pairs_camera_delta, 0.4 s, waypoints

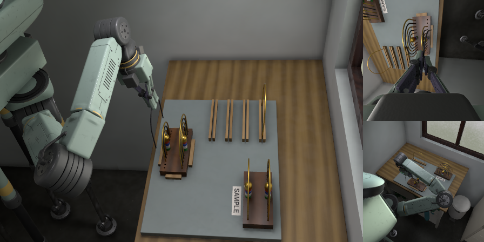R -85 -56 1285, 34 65 68, -93 12 35, 2. Base. Camera 1126, -10 -67 -74

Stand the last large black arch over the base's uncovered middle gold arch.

position x=+29 y=+39 z=+11 rotation rx=-1.3 ry=-2.0 rz=-1.7 grip=-2
